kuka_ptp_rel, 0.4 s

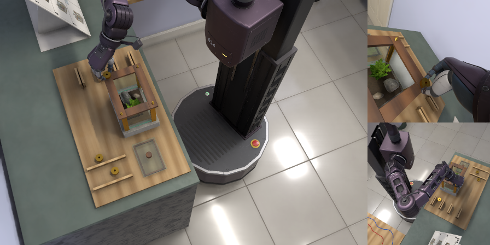R joints 120 56 -109 128 72 -70 71, 460 -148 1038, 0 0 -100, 99 10 0, 10, tips 8 22 105, 15 52 106, 6 38 58, -8 33 53, -18 34 48. Torso joints 633. Base. Camera 697 476 2066, -28 -31 -91, -77 64 2

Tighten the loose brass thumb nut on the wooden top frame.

GRIP(15.9)
SET_thumb({thumb_x -0.4, thumb_y -14.7, thumb_z 2.4})
SET_index({index_x -3.4, index_y 14.8, index_z 3.2})
